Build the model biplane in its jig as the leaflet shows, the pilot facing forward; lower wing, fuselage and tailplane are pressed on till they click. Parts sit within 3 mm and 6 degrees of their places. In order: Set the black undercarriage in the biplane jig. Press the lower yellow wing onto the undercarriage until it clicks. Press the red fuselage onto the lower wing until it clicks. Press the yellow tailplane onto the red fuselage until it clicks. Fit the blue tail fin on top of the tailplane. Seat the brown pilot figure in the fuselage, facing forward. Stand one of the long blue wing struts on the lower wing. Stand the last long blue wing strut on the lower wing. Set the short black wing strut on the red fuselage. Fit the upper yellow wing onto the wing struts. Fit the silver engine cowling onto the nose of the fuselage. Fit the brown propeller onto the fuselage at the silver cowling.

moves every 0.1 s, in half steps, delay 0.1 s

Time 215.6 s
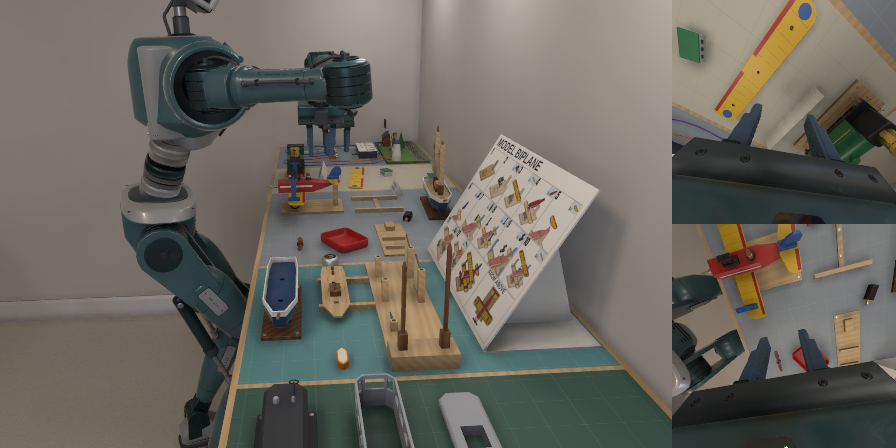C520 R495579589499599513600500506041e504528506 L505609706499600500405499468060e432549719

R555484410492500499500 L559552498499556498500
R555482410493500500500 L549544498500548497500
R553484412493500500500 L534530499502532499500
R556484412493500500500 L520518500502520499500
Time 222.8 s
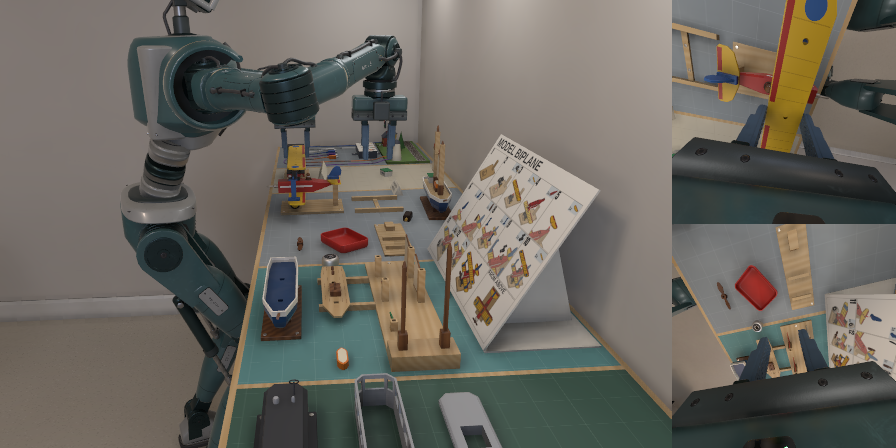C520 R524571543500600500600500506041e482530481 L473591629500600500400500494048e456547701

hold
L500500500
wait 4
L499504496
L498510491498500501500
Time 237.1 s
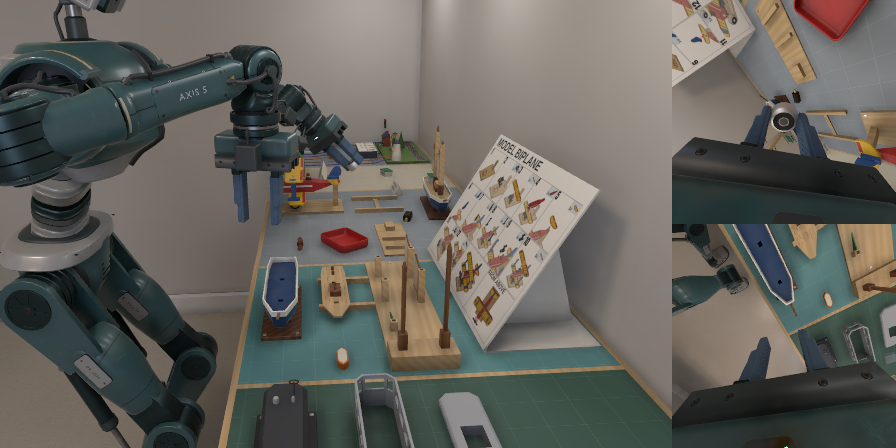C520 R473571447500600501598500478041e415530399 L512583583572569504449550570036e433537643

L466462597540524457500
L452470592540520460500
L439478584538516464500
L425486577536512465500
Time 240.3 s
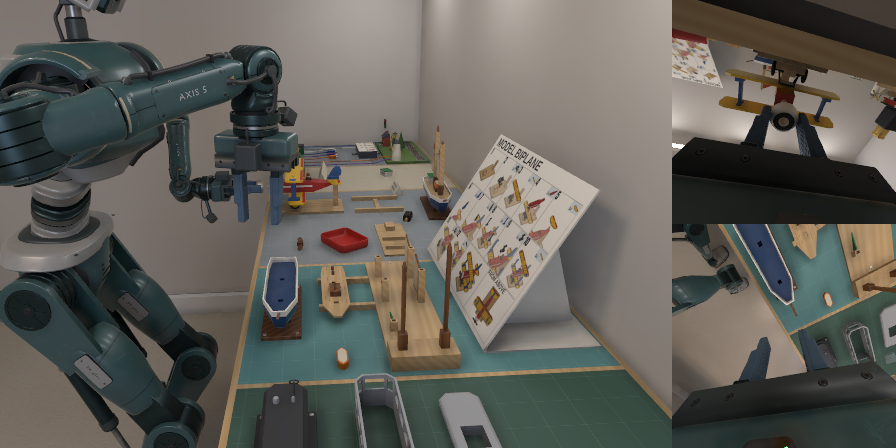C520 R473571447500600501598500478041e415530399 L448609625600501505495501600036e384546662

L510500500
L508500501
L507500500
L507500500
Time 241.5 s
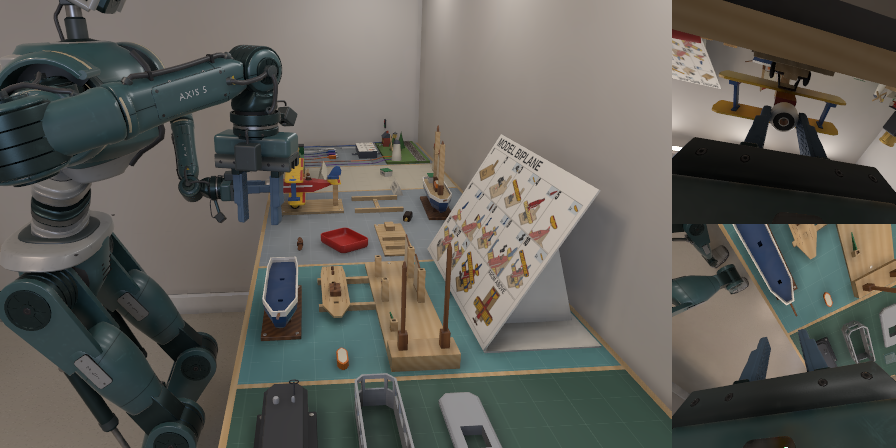C520 R473571447500600501598500478041e415530399 L454609625600501505495501600036e386547662

L507500500
L508500501
L507500502
L507500500
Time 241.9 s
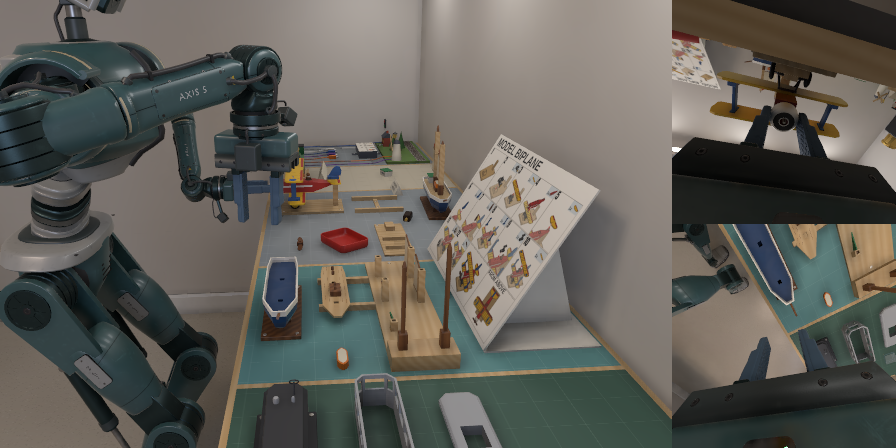C520 R473571447500600501598500478041e415530399 L456609625600501505495501600036e386547662

L510500500
L510500500
L508500501
L507500500
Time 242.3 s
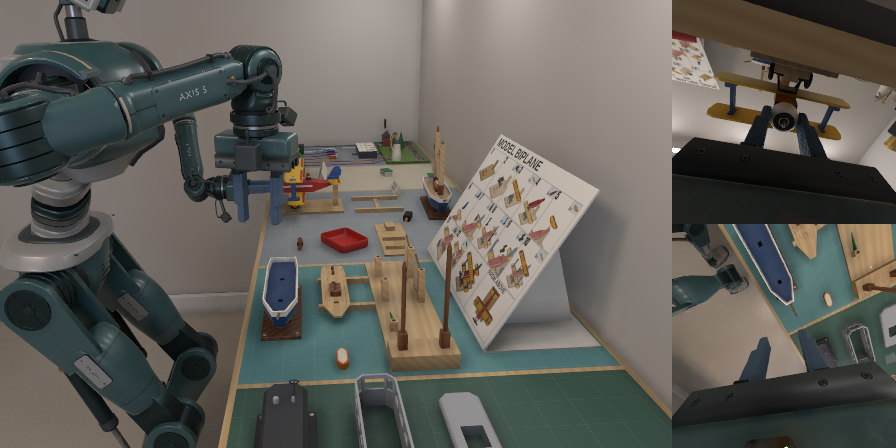C520 R473571447500600501598500478041e415530399 L458609626600501505495501600036e387547662

L507500500
L506500501
L506500501
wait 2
L500500500
hold
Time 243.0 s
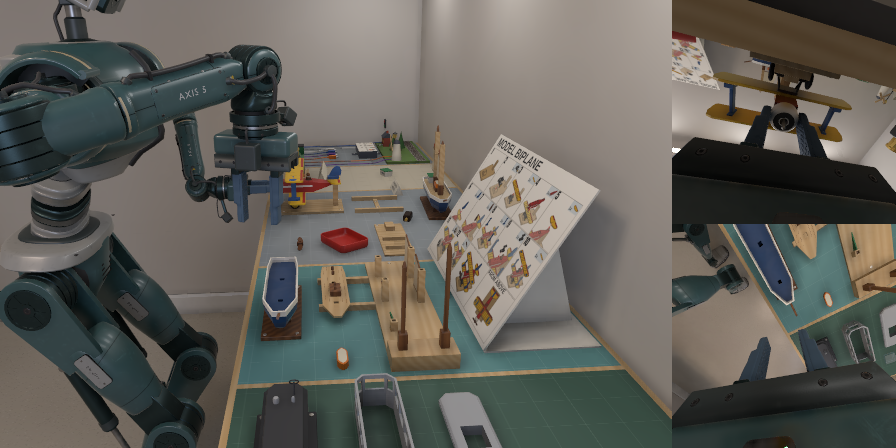C520 R473571447500600501598500478041e415530399 L459609626600501505495501600036e387548662

hold
hold
L503500500500500500513
hold
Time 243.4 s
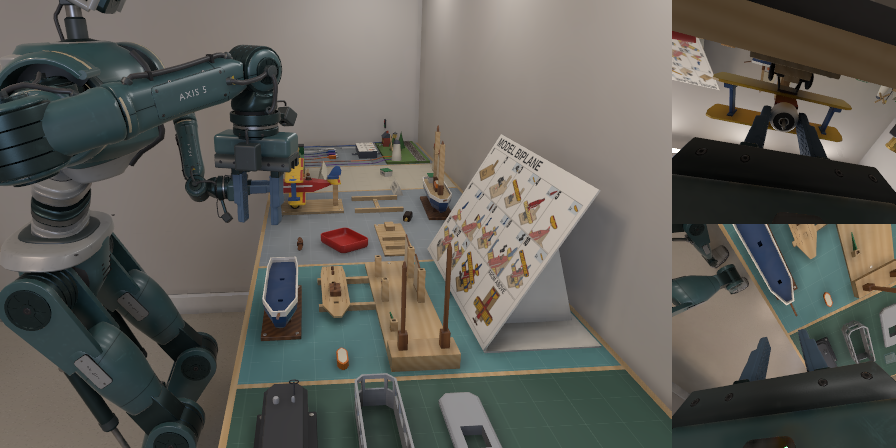C520 R473571447500600501598500478041e415530399 L459609625600501505495501600036e387548662

L500500500
hold
hold
hold
L489500498
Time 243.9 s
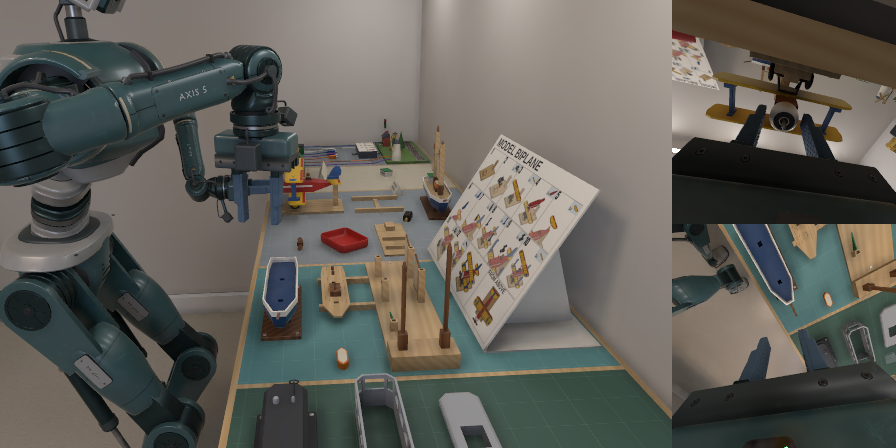C520 R473571447500600501598500478041e415530399 L459609626600501505495501600049e387547662

L474500499
L457498500
L449494499
L467474503
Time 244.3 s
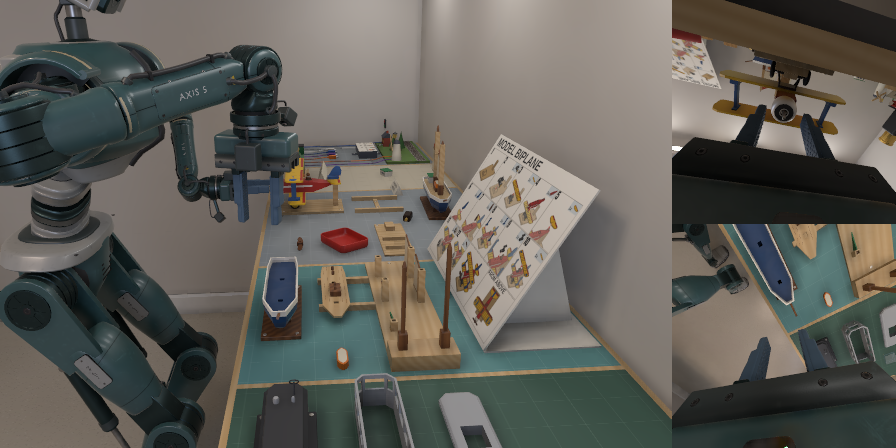C520 R473571447500600501598500478041e415530399 L452609625600501505495501600049e385547662

L495452504500500500497
L531436494498500501500
L555430483497500502500
L572432475495500506500
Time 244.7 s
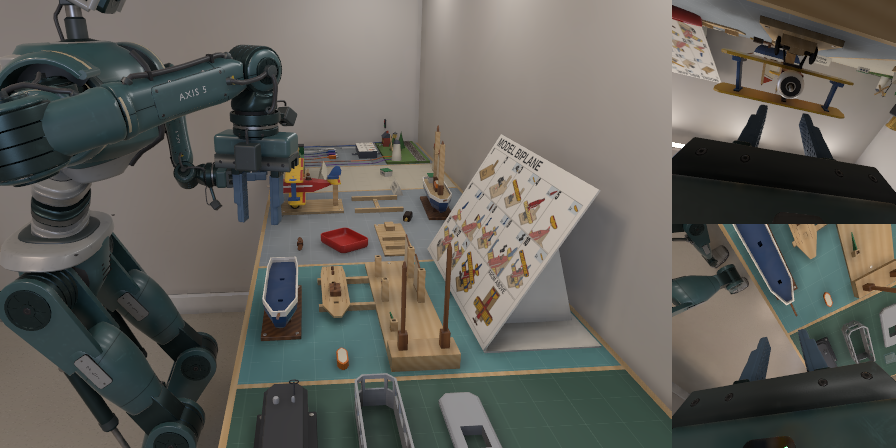C520 R473571447500600501598500478041e415530399 L454598625600502505495502600046e379539663

L580440469492500509500
L583450464487500512500
L585460460482498516500
L586472452474496522500
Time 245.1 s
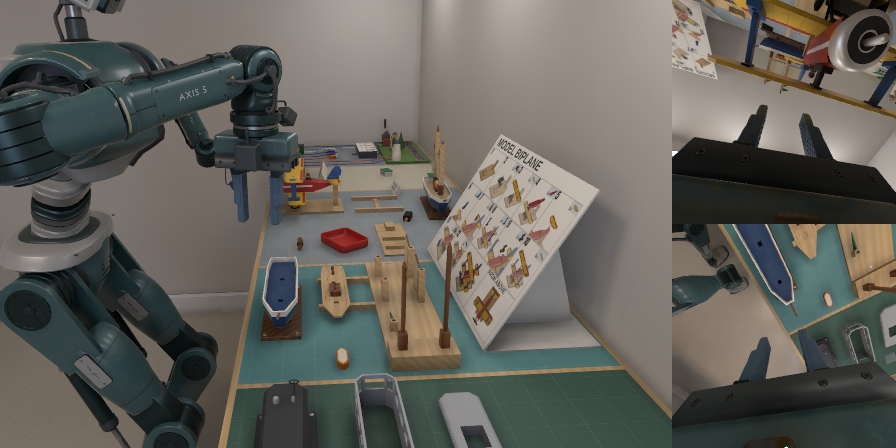C520 R473571447500600501598500478041e415530399 L471586618599510505494510599046e379537663

L584486446469494529500
L577502439464492535500e592524485
L569516435459488542500e604514478
L553528434458482544500
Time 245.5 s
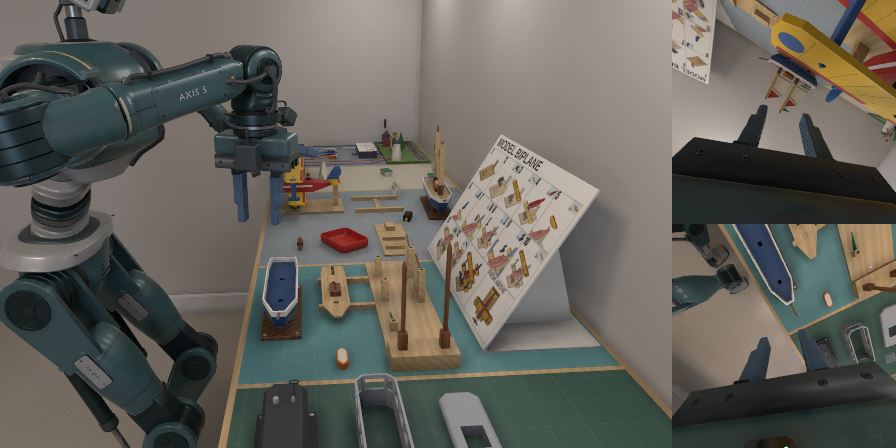C520 R473571447500600500598500478041e415530399 L489584605594533504485532594046e394542662

L536538438458478544500
L517544439458474544500
L505544441461472545500
L496544442464470545500
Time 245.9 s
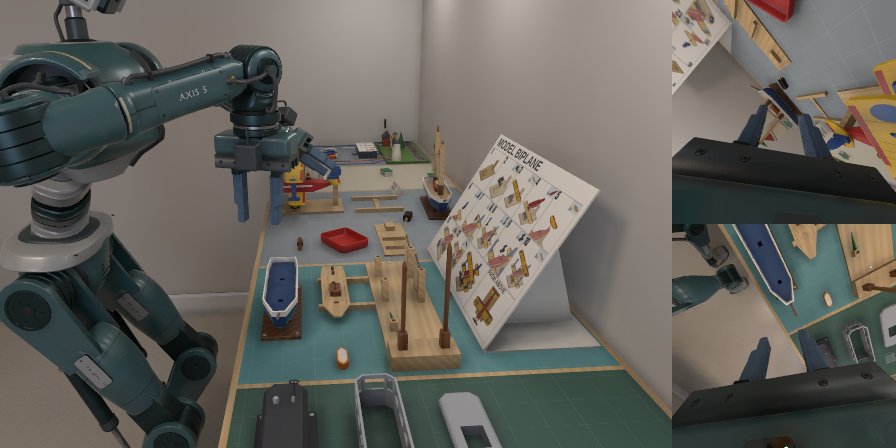C520 R473571447500600500598500478041e415530399 L496593590575566504452549572046e420546652

L488542444467466545500
L478542444470464546500
L469542443474462545500
L462540443478460544500
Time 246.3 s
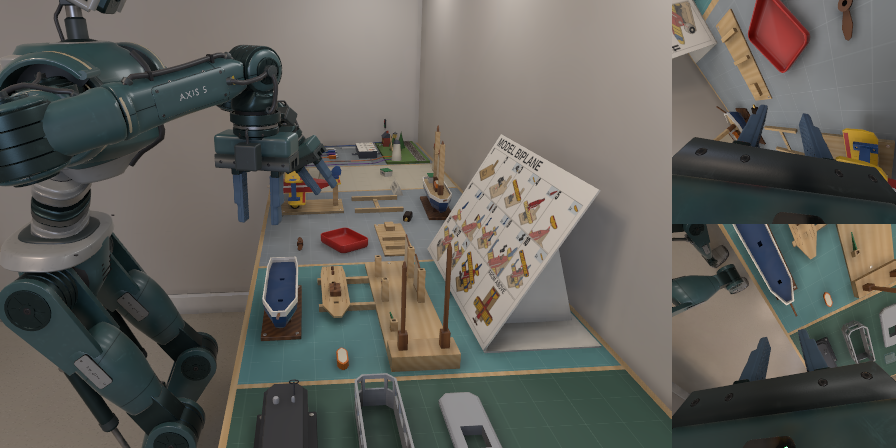C520 R473571447500600500598500478041e415530399 L493601579551586503424544548046e429548644

L458538444481458545500e542518450
L454540442484456545500e540520447
L452540441487456542500
L458544444492462536500
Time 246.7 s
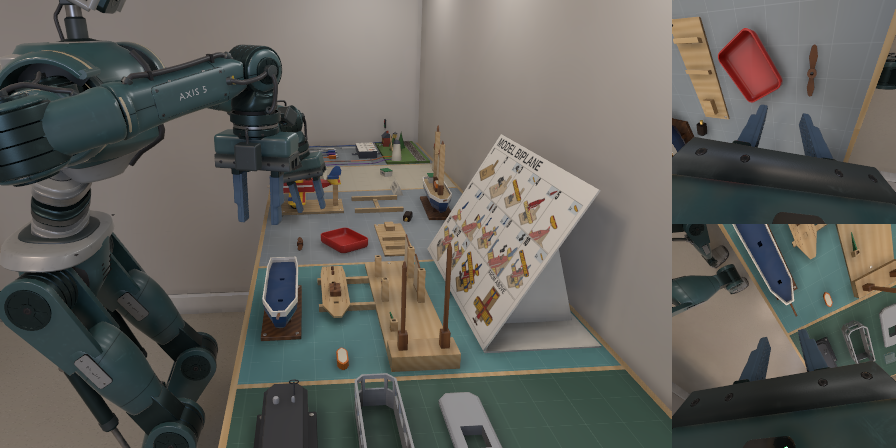C520 R473571447500600500598500478041e415530399 L482610565515599501402514510046e441555630

L465546451496472528500
L479538466498484517500
L493528480499494508500
hold
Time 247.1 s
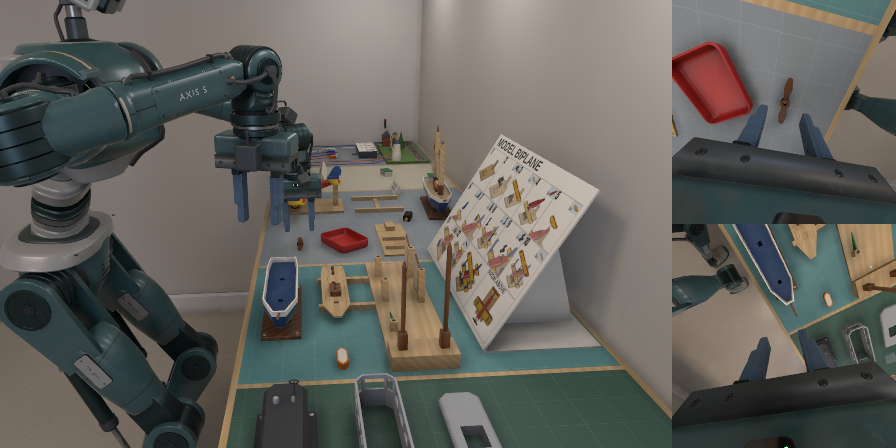C520 R473571447500600501598500478041e415530399 L478619557500600501400500496046e444560622

L500504500500500500500
L501500502
hold
L500500500
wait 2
L502512499499500498481
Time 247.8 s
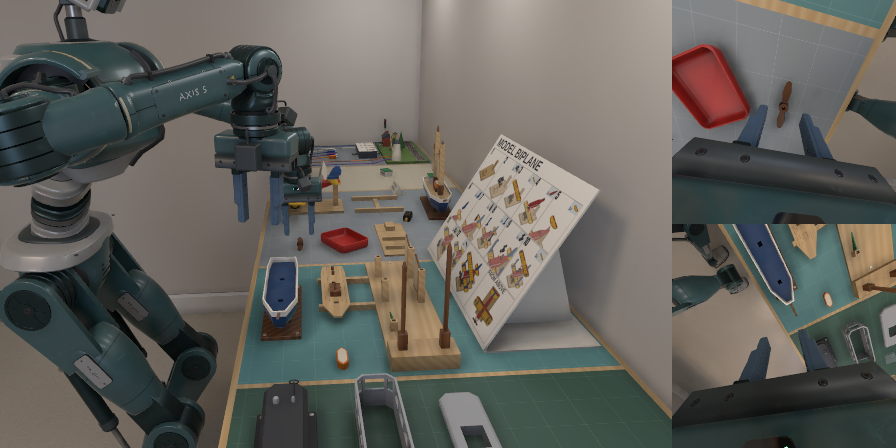C520 R473571447500600501598500478041e415530399 L478619557500600501400500496046e444561622

L502524499
L502526499
L502520499
L500512500
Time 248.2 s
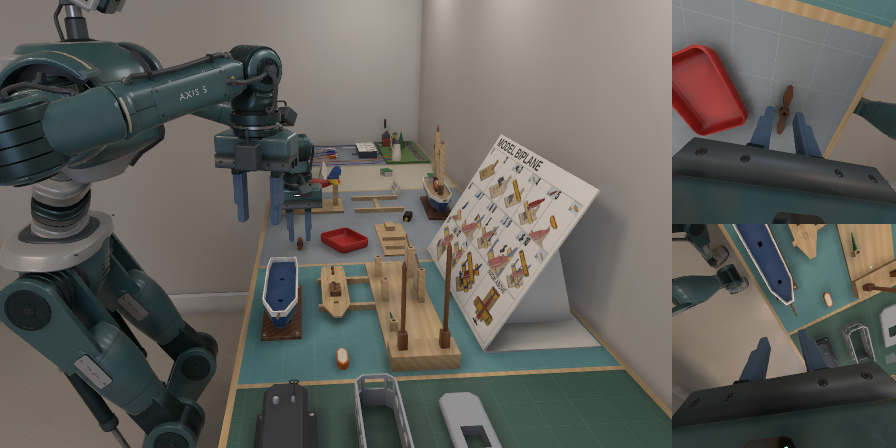C520 R473571447500600501598500478041e415530399 L478624557500600500400500495027e443563622

hold
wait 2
L500500500
L500504500
L500508500
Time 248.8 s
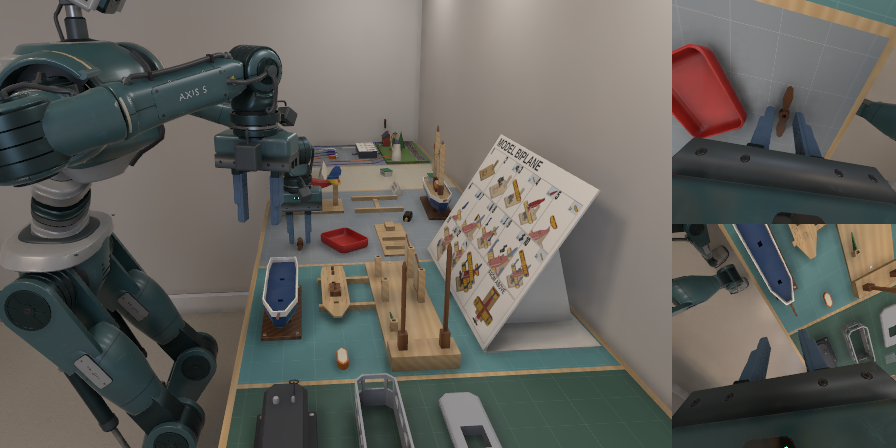C520 R473571447500600501598500478041e415530399 L478625557500600500400500496027e443563622

L502508499
L502508499
L500508500
L498508501
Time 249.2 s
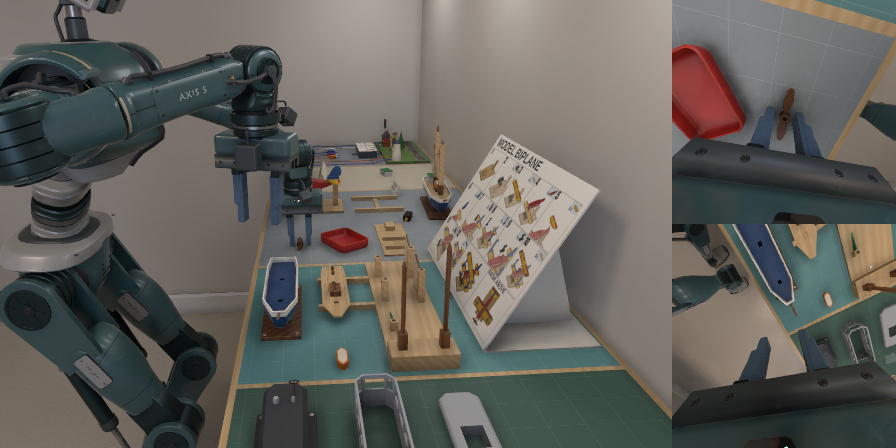C520 R473571447500600501598500478041e415530399 L478627556500600500400500496027e443564621

L500500500
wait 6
L498498501
L498498501500498500481
L500498500
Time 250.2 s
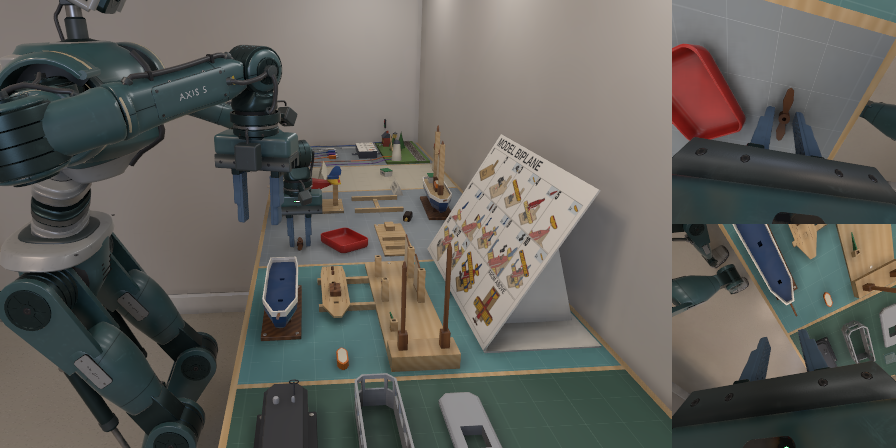C520 R473571447500600501598500478041e415530399 L478626557500600500400500495025e443564621

hold
hold
hold
hold
L500486500
